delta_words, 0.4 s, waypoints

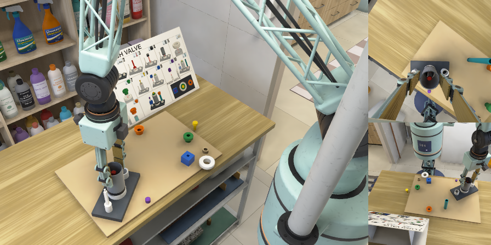R -196 808 663, 0 100 0, 32 0 95, 69. Camera 946, 2 67 74, 100 -3 0

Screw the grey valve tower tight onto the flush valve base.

R right 0 tipaway 0 close 12
